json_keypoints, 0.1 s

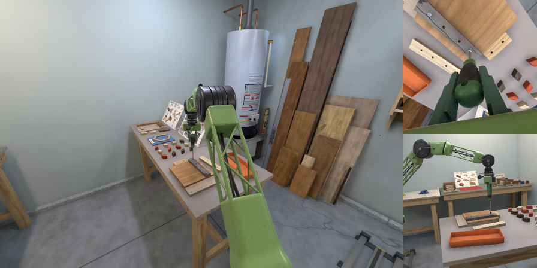R 1023 52 202, 0 0 -100, 18 98 0, 32. Base. Camera 31 178 670, 91 -17 -38, -19 -98 0
{"arm": {"points": [1022.6, 51.9, 322.5, 1018.2, 25.8, 202.5, 1027.4, 77.4, 202.4]}, "base": [0.0, 0.0, 0.000]}

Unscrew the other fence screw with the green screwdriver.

{"arm": {"points": [1022.7, 52.0, 321.4, 1019.6, 30.4, 201.4, 1026.2, 73.0, 201.3]}, "base": [0.1, -0.2, 0.000]}
